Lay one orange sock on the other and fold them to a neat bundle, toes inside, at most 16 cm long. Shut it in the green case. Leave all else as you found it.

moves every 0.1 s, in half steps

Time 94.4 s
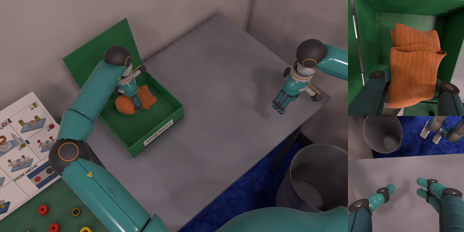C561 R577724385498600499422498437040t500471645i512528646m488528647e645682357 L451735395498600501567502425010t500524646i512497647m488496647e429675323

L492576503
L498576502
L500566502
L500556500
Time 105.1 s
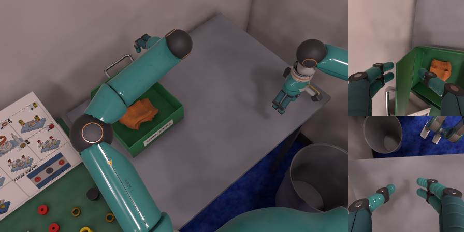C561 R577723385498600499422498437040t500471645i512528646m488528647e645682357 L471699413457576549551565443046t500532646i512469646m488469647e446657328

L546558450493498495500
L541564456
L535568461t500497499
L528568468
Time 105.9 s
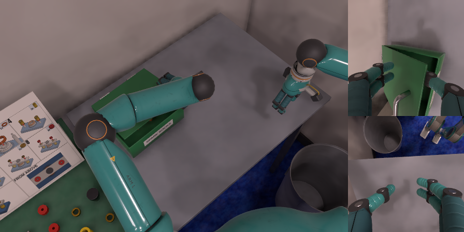C561 R577723385498600499422498437040t500471645i512528646m488528647e645682357 L485726398459578546553562442046t500533645i512469646m488469647e446663332

L512536486
L510528487t500497500
L512520486
L512512486
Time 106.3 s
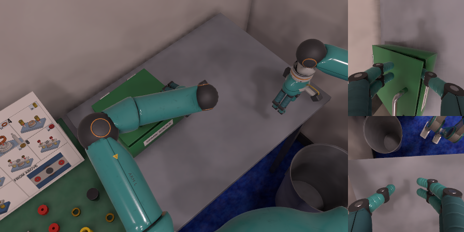C561 R577724385498600499422498437040t500471645i512528646m488528647e645682357 L487733395459579546553562442046t500532646i512469646m488469647e447666334

L514508486
L514508484
L514508484
L514510484t500500499
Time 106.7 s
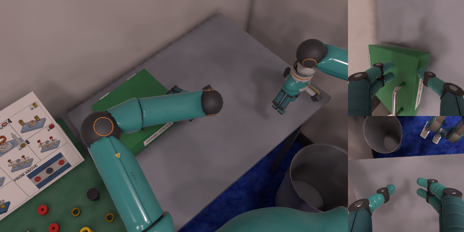C561 R577723385498600499422498437040t500471645i512528646m488528647e645682357 L490734391459579546553562442044t500530646i512469646m488469647e449666335

L509508489t500502500
hold
hold
hold
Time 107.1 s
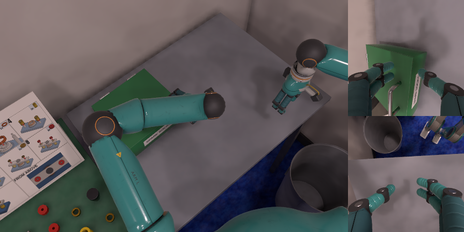C561 R577723385498600499422498437040t500471645i512528646m488528647e645682357 L491735390459579546553562442046t500532645i512469646m488469647e449667336

L509486491
L518470482498500498500
L523448475493502495500
L525432473489502491500e499462480
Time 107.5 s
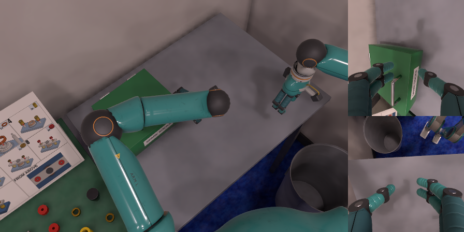C561 R577724385498600499422498437040t500471645i512528646m488528647e645682357 L495727386461581544554558439046t500532645i512469646m488469647e450663334

L521422475486500488500e501460478
L519422477484498486500e497466478
L514436482486500488500
L511456489491500491500
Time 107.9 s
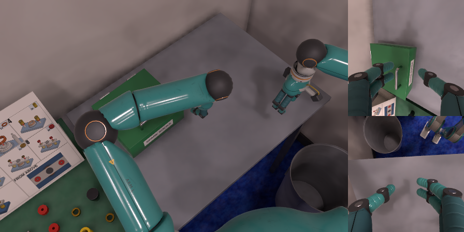C561 R577723385498600499422498437040t500471645i512528646m488528647e645682357 L499712381469588535559547434046t500532645i512469646m488469647e449656330

L505478495493500495500
hold
hold
hold
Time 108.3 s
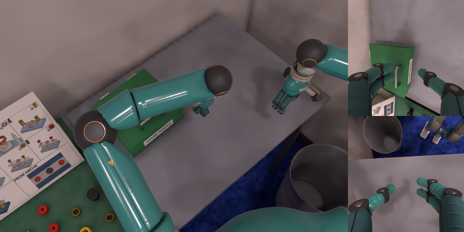C561 R577724385498600499422498437040t500471645i512528646m488528647e645682357 L500710381470590533559544433046t500532645i512469646m488469647e449655329

hold
L500500500
hold
hold
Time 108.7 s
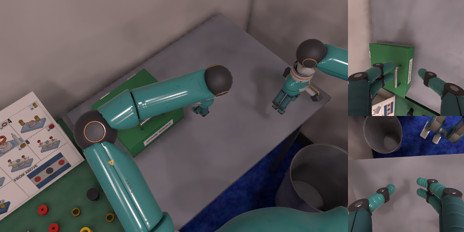C561 R577724385498600499422498437040t500471645i512528646m488528647e645682357 L500710381470590533559544433046t500532645i512469646m488469647e449655329

hold
hold
hold
hold
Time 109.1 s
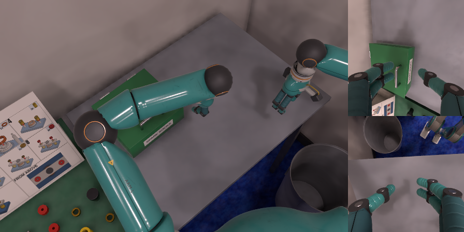C561 R577723385498600499422498437040t500471645i512528646m488528647e645682357 L500710381470590533559544433046t500532645i512469646m488469647e449655329

done
